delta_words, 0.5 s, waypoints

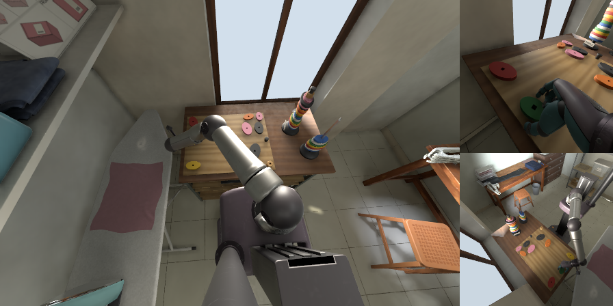R -264 888 563, -22 91 36, 85 0 52, 41, tips 15 8 124, 15 85 126, 6 44 74, -10 40 66, -21 39 59. Base. Camera 1712, 0 89 46, 100 0 0

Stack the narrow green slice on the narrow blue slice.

R down 2 tipaway 0 close 8t500505500i500494500m500500499r500500500l500500500 B500500500
